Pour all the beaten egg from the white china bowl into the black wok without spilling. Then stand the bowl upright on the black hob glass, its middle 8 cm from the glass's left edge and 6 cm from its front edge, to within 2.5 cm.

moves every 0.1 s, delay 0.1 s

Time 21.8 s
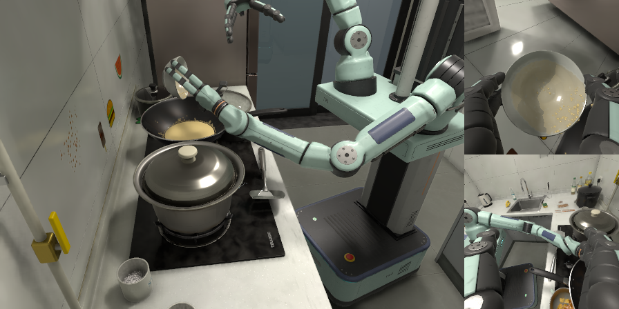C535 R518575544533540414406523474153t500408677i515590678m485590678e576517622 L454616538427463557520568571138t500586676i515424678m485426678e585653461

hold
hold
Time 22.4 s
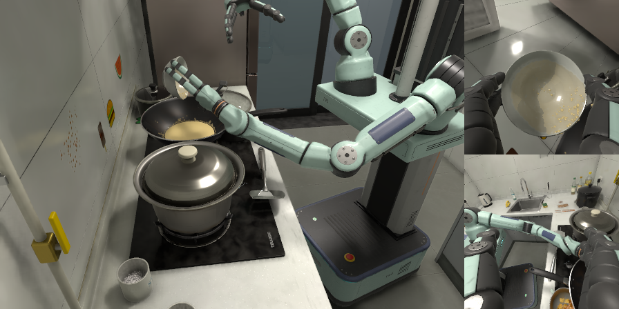C535 R518575544533540414406523474153t500408677i515590678m485590678e576517622 L454616538425465556521568570138t500586676i515424678m485426678e585652459

L511493492500498485500
L515494489499498482500e508490473
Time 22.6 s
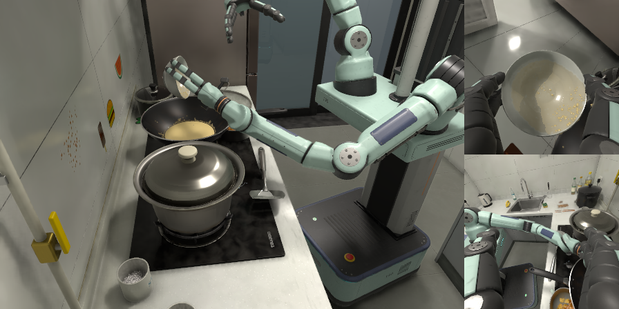C535 R518575544533540414406523474153t500408677i515590678m485590678e576517622 L456615536421472555526565571138t500586676i515424678m485426678e587651454

L518497486498498481500e508484469
L522499484498498481500e508475464
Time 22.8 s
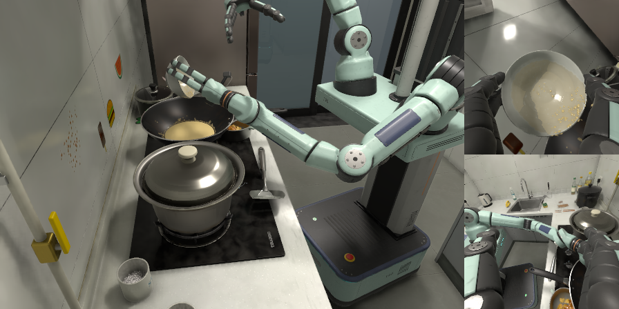C535 R518575544533540414406523474153t500408677i515590678m485590678e576517622 L459614534417484554534562571138t500586676i515424678m485426678e589649448

L524500481499497481500e509464459
L526503477499497481500e511460459
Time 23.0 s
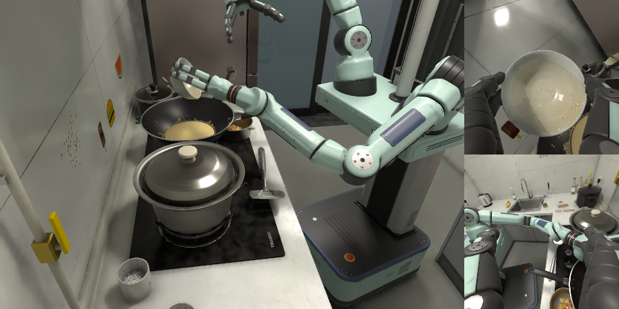C535 R518575544533540414406523474153t500408677i515590678m485590678e576517622 L464615530415496553541557571138t500586676i515424678m485426678e591642439

L529506474499497481500
L532508472498497481500
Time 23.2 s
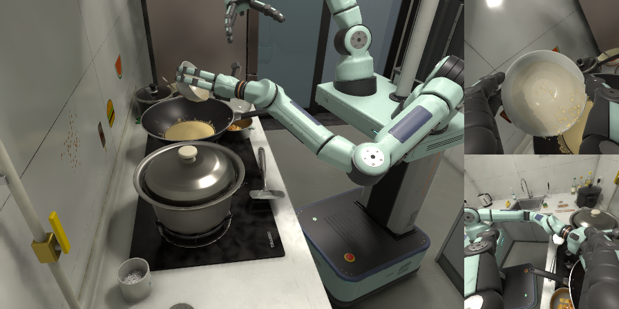C535 R518575544533540414406523474153t500408677i515590678m485590678e576517622 L470616525414508550547551572138t500586676i515424678m485426678e594635431

L535510470498498481500e521459462
L537511467499498481500e525461464
